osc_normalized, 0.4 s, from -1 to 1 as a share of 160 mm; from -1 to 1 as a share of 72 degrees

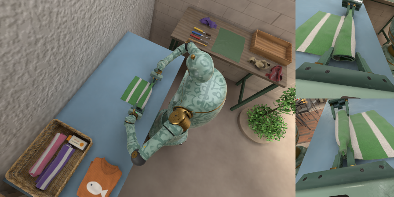R 363 -105 20, 0 86 -50, 100 2 2, 13. L 365 137 20, 0 -87 -50, -100 2 -3, 68. Base. Camera 232 576 1148, 9 -43 -90, -90 -43 12

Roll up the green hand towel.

[0.000, 0.000, 0.000, 0.000, 0.000, 0.000, 0.87, 0.002, 0.001, -0.003, 0.000, 0.000, 0.000, 0.03, 0.000, 0.000, 0.000]
